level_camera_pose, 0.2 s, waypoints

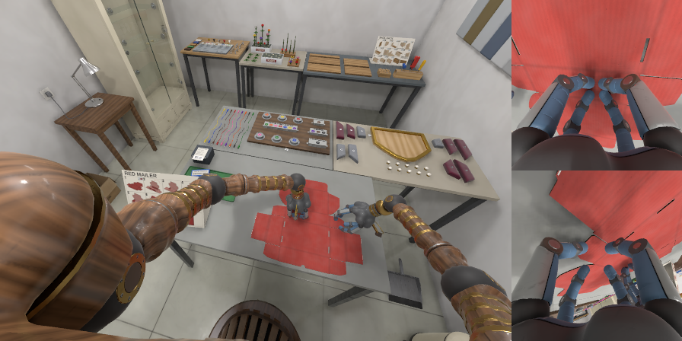R 462 991 476, -50 86 12, -83 -51 20, 52, tips 0 -36 180, 35 0 179, 0 35 179, -35 0 179. L 242 1006 530, 19 98 -5, -84 14 -52, 18, tips 0 18 178, 19 0 179, 0 -20 179, -19 1 178. Base. Camera 1029, 0 77 64, 100 0 0
R615748369450586512417449520052t500500500i500500500m500500500r500500500 L560751383519598495416514448018t500500500i500500500m500500500r500500500 B500500500

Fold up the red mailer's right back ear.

R615745369447584513419445519051t500501500 L560755382520598495416515448037t500518508r484498507
